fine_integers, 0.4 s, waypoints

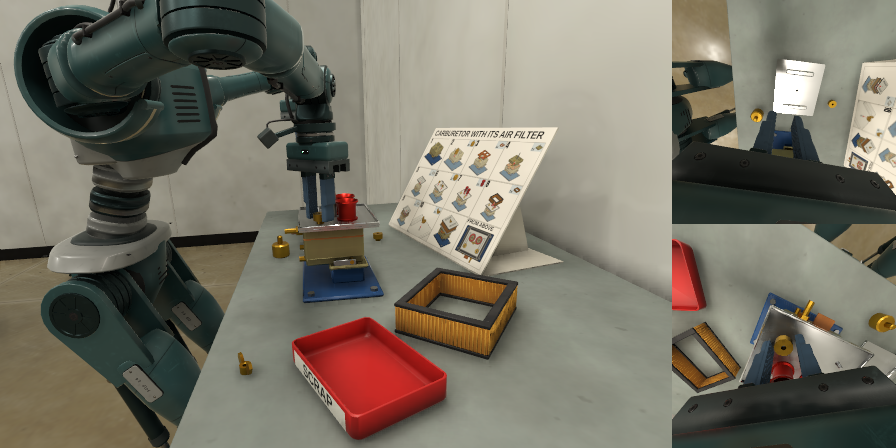R 359 -161 144, -1 0 -100, -62 78 0, 31. L 346 155 232, 0 0 -100, 99 -12 0, 22. Base. Camera 342 -826 295, 6 97 -25, 100 -8 -5
35852,-16089,14448,10330,-29582,-30,3134,34608,15543,23192,23444,20841,-18,2229,0,0,0

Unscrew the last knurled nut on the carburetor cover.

35772,-16061,14429,-4659,-30984,41,3134,34611,15532,23199,23445,20842,-14,2229,-2,3,0
